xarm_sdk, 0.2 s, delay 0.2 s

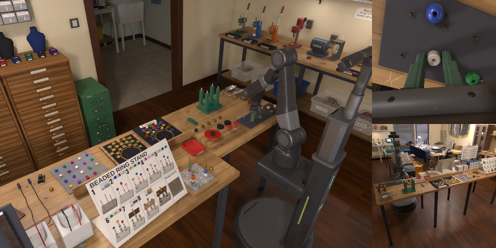R 415 -149 28, 0 0 -100, 40 -92 0, 23. Base. Camera -469 1263 1065, 61 -55 -56, -66 -75 1
arm.set_servo_cartesian([414.6, -148.8, 28.4, 179.9, 0.0, 23.7])
arm.set_gripper_position(181)
base.move(0.0, 0.0, 0.0)

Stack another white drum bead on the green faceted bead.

arm.set_servo_cartesian([415.0, -148.2, 37.8, 180.0, 0.1, 23.7])
arm.set_gripper_position(105)
